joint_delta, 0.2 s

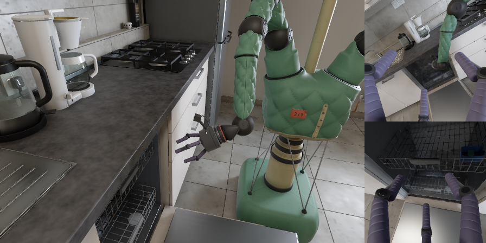R joints 22 22 83 42 60 -63 126, 525 -492 719, 28 -85 -45, -85 -44 30, 77. L joints 7 26 11 90 61 89 52, 511 42 1129, -17 -98 -7, -99 17 0, 102. Torso joints 152. Camera 1182 -316 1235, -84 -22 -50, -26 97 1

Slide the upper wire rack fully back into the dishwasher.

done
